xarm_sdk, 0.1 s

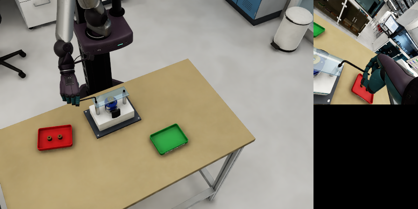R 513 -245 181, 15 -7 -99, 97 -16 16, 0, tips 19 38 105, 19 52 107, 7 45 62, -10 43 56, -22 41 51. Base. Camera 1347 -325 1255, -52 29 -80, 43 90 5
arm.set_servo_cartesian([513.1, -245.4, 180.6, 170.7, 2.6, 80.5])
arm.set_gripper_position(0)
arm.move_thumb(18.9, 37.7, 105.5)
arm.move_index(19.2, 51.7, 107.2)
arm.move_middle(6.6, 44.8, 62.2)
arm.move_ring(-10.0, 42.9, 55.8)
arm.move_little(-21.7, 41.4, 50.9)
base.move(0.0, 0.0, 0.0)

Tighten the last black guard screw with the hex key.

arm.set_servo_cartesian([516.3, -244.2, 180.1, 170.9, -1.9, 82.5])
arm.set_gripper_position(3)
arm.move_thumb(21.1, 48.8, 99.6)
arm.move_index(22.1, 40.6, 99.9)
arm.move_ring(-10.1, 43.2, 55.6)
arm.move_little(-21.1, 40.6, 51.6)
base.move(0.0, 0.1, 0.0)
